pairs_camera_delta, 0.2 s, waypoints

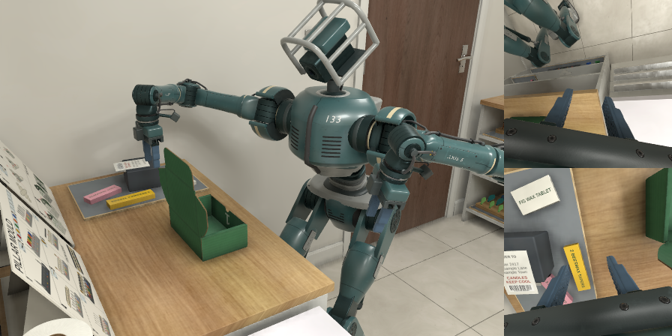R -312 -24 1491, 1 92 39, 54 32 -78, 58. L 286 119 1110, -18 83 53, 7 55 -83, 48. Base. Camera 709, -1 -92 -39

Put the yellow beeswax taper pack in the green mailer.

R: position x=-72 y=+34 z=+18 rotation rx=+0.0 ry=-0.1 rz=+0.1 | L: position x=-1 y=+0 z=+1 rotation rx=-0.1 ry=-0.1 rz=+0.2 | base forward=+0 left=+0 turn_left=+0.0
